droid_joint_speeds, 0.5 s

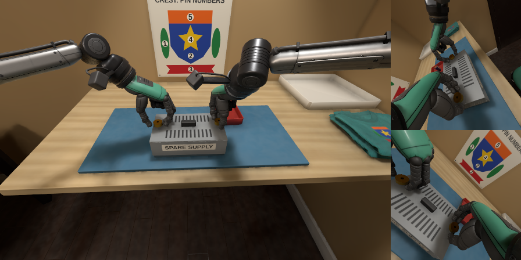R joints 129 41 -117 112 75 -60 67, 533 -95 101, 0 -2 -100, 99 15 -1, 32, tips 15 23 124, 24 70 125, 6 70 125, -10 41 60, -22 40 55. L joints 106 44 -94 90 118 -62 -39, 533 83 102, 0 0 -100, -19 98 0, 32, tips 16 -23 124, 23 -70 126, 7 -69 125, -10 -41 60, -22 -40 54. Torso joints 233. Base. Head -3 33. Camera 150 -4 393, 76 -4 -65, -5 -100 1

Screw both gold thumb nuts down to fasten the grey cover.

[-0.55, 0.20, 0.55, -0.45, 1.12, 0.14, -2.67, 0.66, 0.000, 0.000, 0.000, 0.000, 0.000, 0.000, 0.000, 0.000, 0.000, 0.000, -0.001, 0.010, 0.001, -0.003, 0.010, 0.51, 0.03, -0.52, 0.61, -1.24, 0.23, 2.64, 0.66, 0.000, 0.000, 0.000, 0.000, 0.000, 0.000, 0.000, 0.000, 0.000, 0.000, -0.001, 0.008, -0.001, -0.002, 0.008, -0.001, 0.000, 0.000, 0.000, 0.00, 0.00]
